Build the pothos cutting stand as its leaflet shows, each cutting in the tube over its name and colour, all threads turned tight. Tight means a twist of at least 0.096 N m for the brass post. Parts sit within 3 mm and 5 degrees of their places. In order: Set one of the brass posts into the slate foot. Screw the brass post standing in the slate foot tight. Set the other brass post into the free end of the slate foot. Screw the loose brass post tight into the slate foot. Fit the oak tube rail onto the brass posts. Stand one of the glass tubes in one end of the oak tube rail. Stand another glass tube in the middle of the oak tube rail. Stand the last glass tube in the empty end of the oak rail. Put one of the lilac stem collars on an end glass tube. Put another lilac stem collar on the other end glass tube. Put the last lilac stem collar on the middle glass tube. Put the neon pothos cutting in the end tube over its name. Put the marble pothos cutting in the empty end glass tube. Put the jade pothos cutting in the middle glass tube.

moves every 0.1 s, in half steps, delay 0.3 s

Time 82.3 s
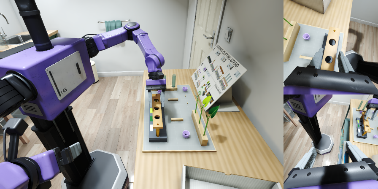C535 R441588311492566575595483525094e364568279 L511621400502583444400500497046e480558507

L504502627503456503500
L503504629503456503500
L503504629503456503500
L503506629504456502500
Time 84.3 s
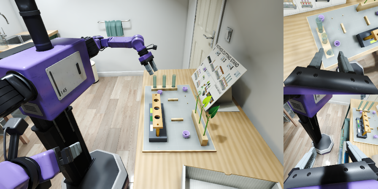C535 R441588311492566575595483525094e364568279 L514622484544586473447500415046e415582538

L512538492
L507528494
hold
hold
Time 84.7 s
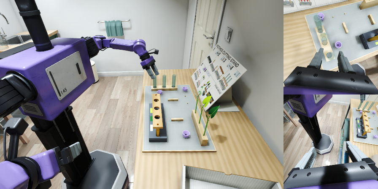C535 R441588311492566575595483525094e364568279 L516630482544586474448501414046e419582538

hold
L500500500500500500473
hold
hold
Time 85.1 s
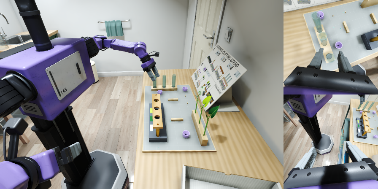C535 R441588311492566575595483525094e364568279 L517632482544586474448501414046e420582538

hold
L500498500
L500480500500500500493
L501458498500500500504
L500436485500502500500
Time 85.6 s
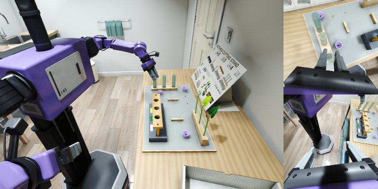C535 R441588311492566575595483525094e364568279 L517632482544586474448501414024e420582538

L499426465500504500500
L498420441500508500500
L500422422500510500500
L500424411500512500500
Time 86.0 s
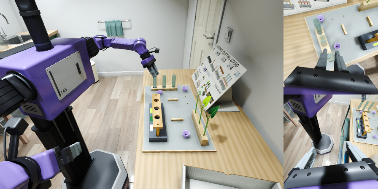C535 R441588311492566575595483525094e364568279 L517624481544586474448501415024e420581538

L498426406500512500500
L497432402499512502500
L497438397500512500500
L498452391500512500500
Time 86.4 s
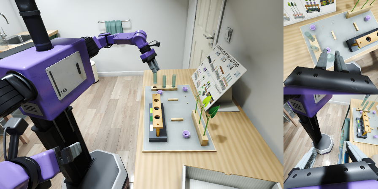C535 R441588311492566575595483525094e364568279 L516609465542586471442501419024e433576538

L497464386498512499500
L499480383498512499500
L497494382498514499500
L497510382498514499500
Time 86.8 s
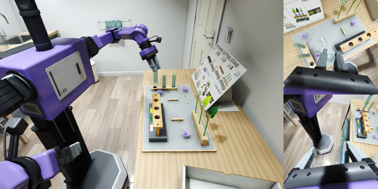C535 R441588311492566575595483525094e364568279 L516599446540586469436501423024e450567533

L497520388497514501500e579464435
L498526406498512499500e565478442
L499524430498508499500e547488455
L499516461e526494474
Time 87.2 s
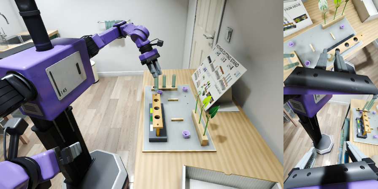C535 R441588311492566575595483525094e364569279 L515600425537586465430501428024e466557522

Le511500489
hold
hold
hold
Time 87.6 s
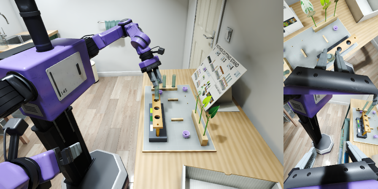C535 R441588311492566575595483525094e364569279 L515603415536586464428501431024e472555516

L497504501500502500500
L495508502500504500500
L495514502
L497516501
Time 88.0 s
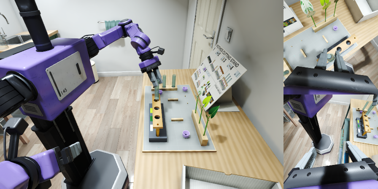C535 R441588311492566575595483525094e364569279 L515603415536586463428500431024e472555516

L500520500
L500524500
L500534500
L499546502
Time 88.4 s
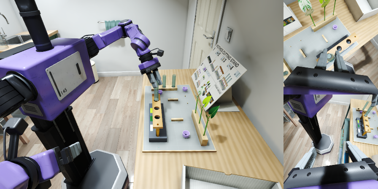C535 R441588311492566575595483525094e364569279 L514606416535586463427500432024e472556517

L499560502
L499568502
L500562500
L500550500
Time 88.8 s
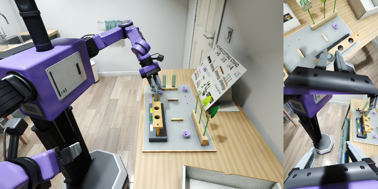C535 R441588311492566575595483525094e364569279 L514614416535586463427500432024e473559517

L500534500
L500524500
L499516502
L499512502
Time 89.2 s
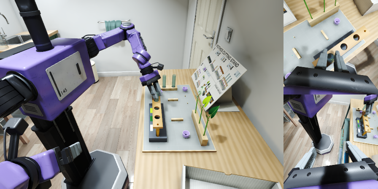C535 R441588311492566575595483525094e364569279 L514623416535586463427500432024e473561516

L500506500
hold
hold
hold
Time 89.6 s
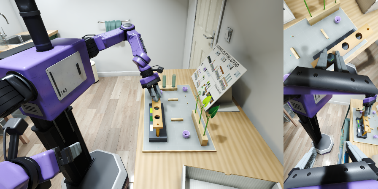C535 R441588311492566575595483525094e364569279 L514626416535586463427500432024e474562516

hold
L501500498
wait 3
L500502500500500500514
hold
hold
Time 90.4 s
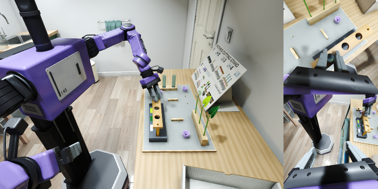C535 R441588311492566575595483525094e364569279 L514626415535586463427500432024e474562515

hold
L497496501
L493478506
L490458513
L494448534498496499500
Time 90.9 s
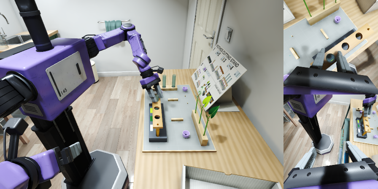C535 R441588311492566575595483525094e364569279 L514626415535586463427500432038e474562515

L500454558500490500508
L513474588500482500500
L523494607499476502500
L531508619499472502500
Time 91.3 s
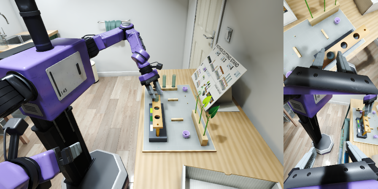C535 R441588311492566575595483525094e364569279 L513621418535586463427500432038e471561518

L534512622500470500500
L533512624502470501500
L533512624502470501500
L533512624502472501500
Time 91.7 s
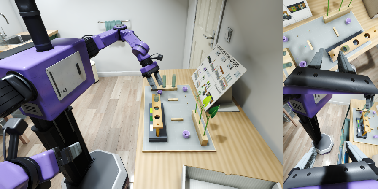C535 R441588311492566575595483525094e364569279 L517618435540586467437499423046e458565529

L535512625500472500500
L535512625500472500500e439518516
L533512620500472500500
L525512601502476501500
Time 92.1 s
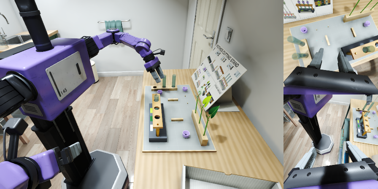C535 R441588311492566575595483525094e364569279 L523620460545586475453499412046e441573536

L519508575502480501500
L512504544
hold
hold
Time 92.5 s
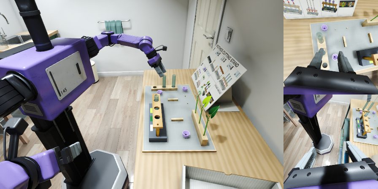C535 R441588311492566575595483525094e364569279 L529622480548586483468499405046e433575538

hold
L503514497501500498500
L510530496
L515542495
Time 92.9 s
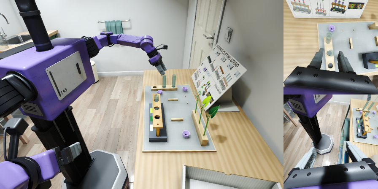C535 R441588311492566575595483525094e364569279 L530622484549586485471499404046e433575538

L515544495
L512536496
L508526497
L505514498
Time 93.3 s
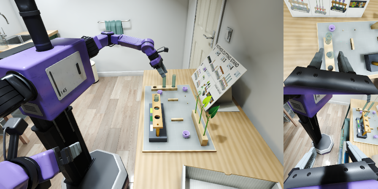C535 R441588311492566575595483525094e364569279 L532627483549586485471500404046e435575538

L501506498501500498500
hold
hold
hold
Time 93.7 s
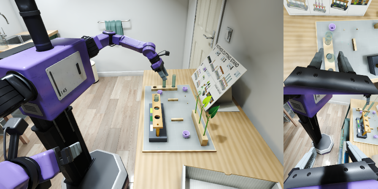C535 R441588311492566575595483525094e364569279 L534632482549586485471500404046e437574537

L500500500500500500473
hold
hold
hold
L499496502
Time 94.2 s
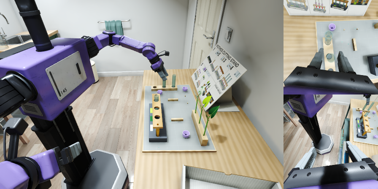C535 R441588311492566575595483525094e364569279 L533632482550585485471500404041e437574537

L499476502500500500494
L500452500
L501426498
L500410496
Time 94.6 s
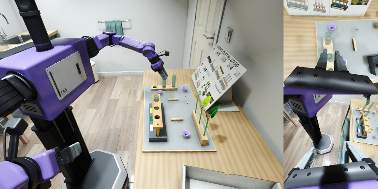C535 R441588311492566575595483525094e364569279 L533632482550585485471500404024e437574537

L499396493
L498386488
L495384474
L492388456
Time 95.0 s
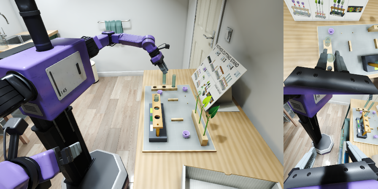C535 R441588311492566575595483525094e364569279 L533619482550585485471500404024e436575537

L486410429
L480432407
L477462389
L474482381
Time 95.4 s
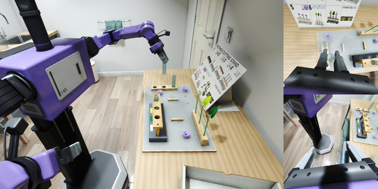C535 R441588311492566575595483525094e364569279 L532597475550585485471500404024e443571536

L472496378
L472500378
L472500378e579460444
L472500378e579458435
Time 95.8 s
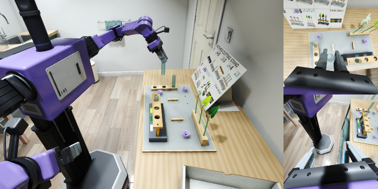C535 R441588311492566575595483525094e364569279 L528592457550586486472501404024e451565532

L471500377e578460426
L472498378
L472502378
L474508381
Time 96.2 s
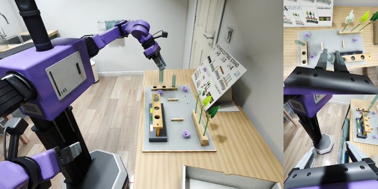C535 R441588311491566575595483525094e364569279 L522592433550586486472501404024e469555520

L476526386
L477542398
L484554424
L489554454
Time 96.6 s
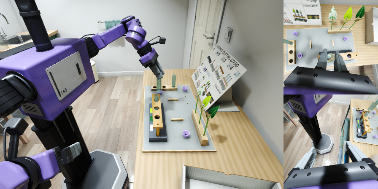C535 R441588311492566575595483525094e364569279 L518593414550586486472501404024e478550507

L495538481
hold
hold
hold
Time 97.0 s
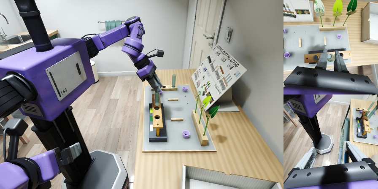C535 R441588311491566575595483525094e364569279 L515602401550586486471501404024e486549493

hold
L500504500
L500510500499498502500
L499514502
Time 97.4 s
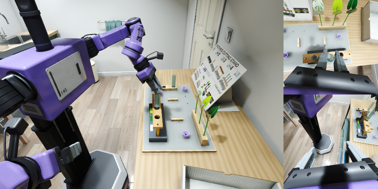C535 R441588311492566575595483525094e364569279 L515603401550585485471500404024e486550492

L499516502
L500518500
L500524500
L500534500
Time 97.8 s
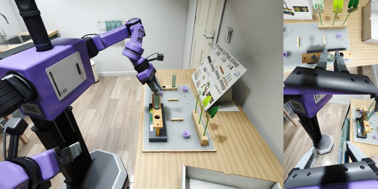C535 R441588311492566575595483525094e364569279 L515605401549586485472500404024e487551492

L500546500
L500560500
L500568500e509536495
L499564502
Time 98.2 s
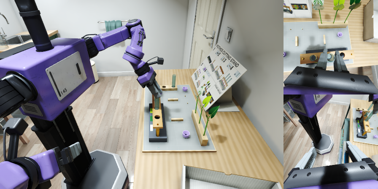C535 R441588311492566575595483525094e364569279 L515610401549586486472500404024e487553492

L497550501
L498534499
L498524499
L500518500
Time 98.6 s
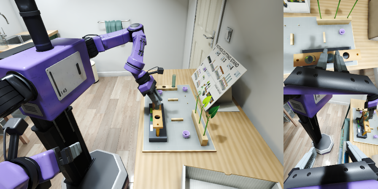C535 R441588311492566575595483525094e364569279 L515622401549586486472500404024e489559491

L500512500
hold
hold
hold
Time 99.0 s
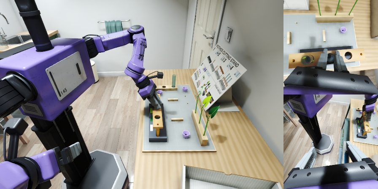C535 R441588311492566575595483525094e364569279 L515626400549586485472500404024e489561491

L499500502500500500514
hold
hold
L500500500
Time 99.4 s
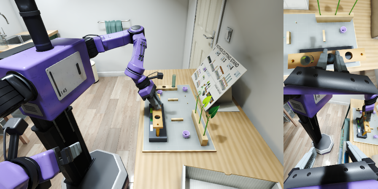C535 R441588311492566575595483525094e364569279 L515626400549586485472500404026e489561491

L496488500
L488466504
L490448520500496500508
L500444548501490498500
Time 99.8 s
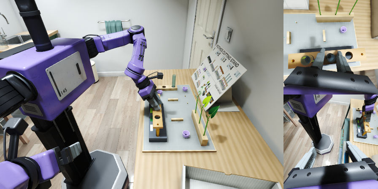C535 R441588311492566575595483525094e364569279 L514626401549586485472500404038e489561491

L519458579501480498500
L536478606501472498500
L549494622501466498500
L555500629502464496500
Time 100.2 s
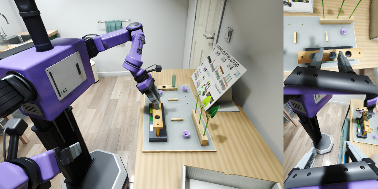C535 R441588311492566575595483525094e364569279 L514617408551585488477500403046e486557497

L555500629502464496500
L553500628502466496500
L555500629502466496500
L555504629502464496500
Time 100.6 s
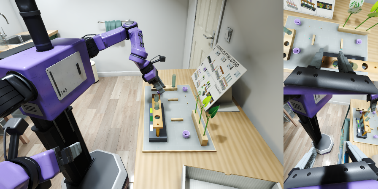C535 R441588311492566575595483525094e364569279 L523616429553585499498500400046e477558511

L555508629502464496500
L553512628502464496500
L551518627503464497500
L551522627503464497500
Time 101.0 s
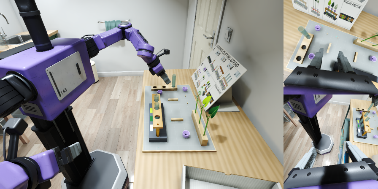C535 R441588311492566575595483525094e364569279 L533616452554583511519500402046e468561522

L546524614502466496500
L539522594502472496500
L526514563501482498500
L512506533
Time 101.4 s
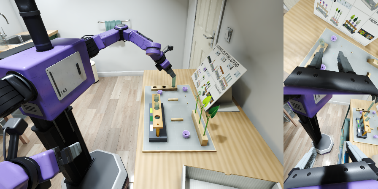C535 R441588311492566575595483525094e364569279 L542620474552583523540501408046e461565527

hold
L499500502
hold
hold
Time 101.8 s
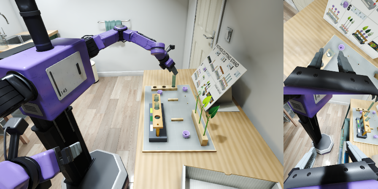C535 R441588311492566575595483525094e364569279 L546622483550582527547500412046e460565528

L506516500
L511532500500498500500
L514544502
L516544504
L513538505499500497500
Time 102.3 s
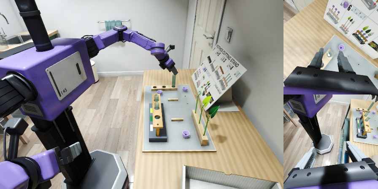C535 R441588311492566575595483525094e364569279 L546623483550582527547500412046e461565527

L508526506
L506514502
hold
hold
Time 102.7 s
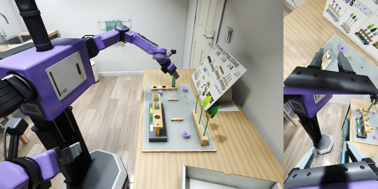C535 R441588311492566575595483525094e364569279 L549630483550582528548500412046e463566526

hold
L500500500500500500473
hold
hold
